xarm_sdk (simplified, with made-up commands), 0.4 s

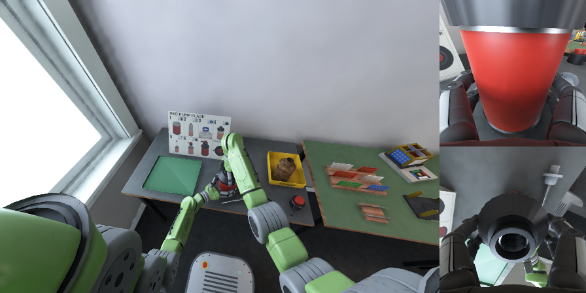R 526 29 155, 1 0 -100, -90 -44 -1, 107, tips 19 -61 148, 18 62 148, -18 62 147, -18 -61 147. L 525 30 57, 71 -70 -13, -70 -71 0, 103, tips 18 60 148, 18 -59 147, -18 -59 147, -18 60 147. Base. Camera 109 14 855, 65 10 -75, 16 -99 0
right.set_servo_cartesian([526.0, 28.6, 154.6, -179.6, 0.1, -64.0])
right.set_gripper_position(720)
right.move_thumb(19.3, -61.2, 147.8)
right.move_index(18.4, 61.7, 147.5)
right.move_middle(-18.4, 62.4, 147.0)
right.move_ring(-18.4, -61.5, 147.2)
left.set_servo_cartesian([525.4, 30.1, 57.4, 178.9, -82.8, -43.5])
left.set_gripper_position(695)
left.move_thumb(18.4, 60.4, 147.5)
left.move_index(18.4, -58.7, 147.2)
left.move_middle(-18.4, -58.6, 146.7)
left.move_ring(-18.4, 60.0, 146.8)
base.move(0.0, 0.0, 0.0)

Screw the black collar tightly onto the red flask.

right.set_servo_cartesian([526.8, 28.1, 153.9, -179.9, 0.5, -103.5])
right.set_gripper_position(623)
right.move_thumb(18.3, -21.6, 146.0)
right.move_index(18.4, 0.9, 139.1)
right.move_middle(-18.4, -0.3, 137.7)
right.move_ring(-18.4, 0.5, 137.7)
left.set_servo_cartesian([525.8, 30.3, 57.3, 179.0, -82.8, -43.4])
left.set_gripper_position(594)
left.move_thumb(18.4, 20.0, 145.5)
left.move_index(17.4, 4.3, 134.2)
left.move_middle(-19.4, 1.6, 134.8)
left.move_ring(-19.4, 0.0, 135.8)
base.move(-0.1, 0.1, 0.0)
